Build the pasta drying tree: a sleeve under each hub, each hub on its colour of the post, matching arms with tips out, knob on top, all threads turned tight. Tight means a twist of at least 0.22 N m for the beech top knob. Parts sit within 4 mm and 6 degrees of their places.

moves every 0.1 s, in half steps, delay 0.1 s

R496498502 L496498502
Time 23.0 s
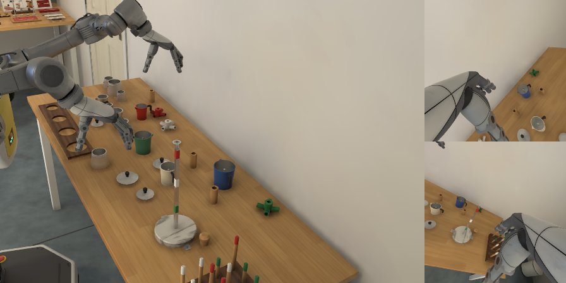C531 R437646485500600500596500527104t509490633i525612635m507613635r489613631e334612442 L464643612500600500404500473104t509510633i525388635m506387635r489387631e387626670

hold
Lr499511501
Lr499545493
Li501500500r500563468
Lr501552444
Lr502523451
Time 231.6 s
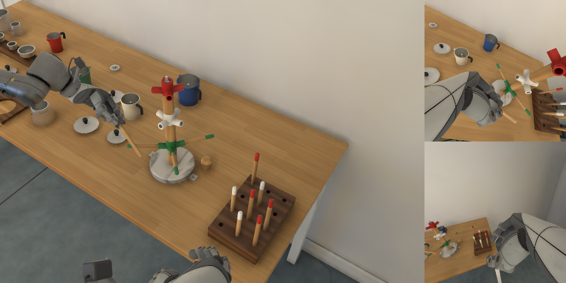C546 R494634317474576559592501540030t515528634i525573636m507574635r489543572e425610216 L437699461564552443478442422002t517461633i526444635m506443635r489454560e311667483

L473502575454474498500t499489497
L482500567454474498500t499488497
L490500558454476498500t499488496
L498500548454476500500t499488496
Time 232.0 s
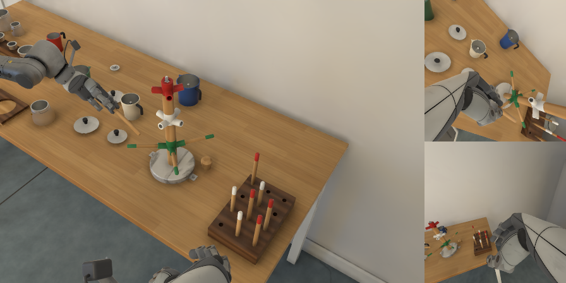C546 R495634317474577559592501540030t515528634i525573636m507574635r489543572e425610216 L431699477576531443489420442002t517461634i526444635m506442635r489454560e301660485

L503500540454476502500t498488496
L509500530454478502500t498489496
L511502522454478502500t498489496
L510504512460482503500t498489496
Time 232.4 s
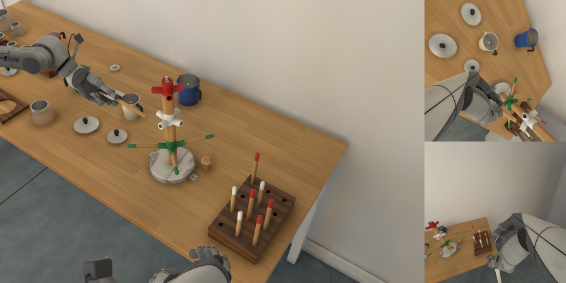C546 R495634317474577559592501540030t515528634i525573636m507574635r489543572e425610216 L432698486585512450496405470002t517461634i526444635m507442635r489454560e301658486

L508504504466486503500t498489496
L506502500474490501500t498489496
L502502498484492501500t498489496
L500502498492496500500t498489496
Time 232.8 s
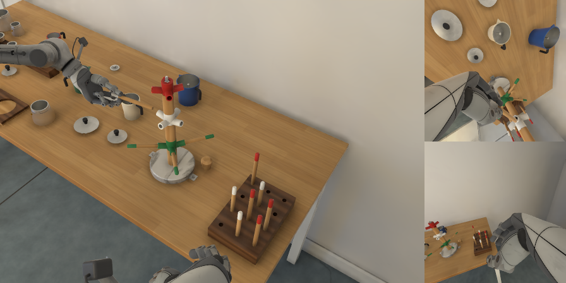C546 R495634317474577559592501540030t515528634i525573636m507574635r489543572e425610216 L435699488591501458499400495002t517461633i526444635m507442635r489454560e303660485

L498500498t498489496
Lt498489497
Lt498489497
Lt498489497
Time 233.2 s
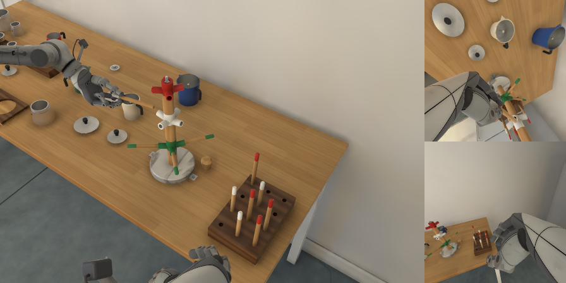C546 R495634317474577559592501540030t515528634i525573636m507574635r489543572e425610216 L435699487591500459499400499002t517461633i526444635m506442635r489454560e303661485

Lt498488496
Lt497488496
L498500498t497488496
Lt497488496
Lt497488496
Lt497488496
Lt497488496
Lr500502501
hold
hold
Lr500502501
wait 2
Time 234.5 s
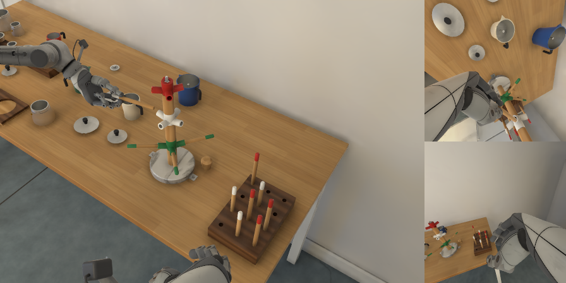C546 R495634317474577559592501540030t515528634i525573636m507574635r489543572e425610216 L435699487591500459499400499002t517461634i526444635m507442635r489457562e303661485

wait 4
L506504496500502502500
L516510491502502504500
L516508489
L510504494502500502500
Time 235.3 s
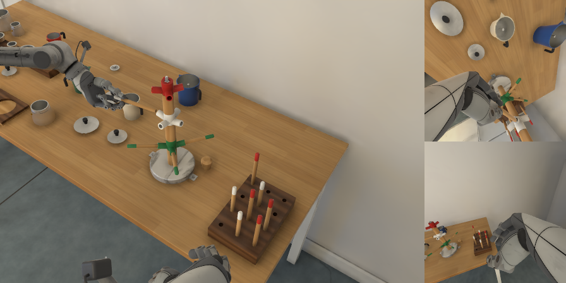C546 R494634317474577559592501540030t515528634i525573636m507574635r489543572e425610216 L437701486591502458501400498002t517461634i526444635m507442635r489457562e305662485

L504502494
L504498496502502506500
L508484502507508514500
L514470511511514522500
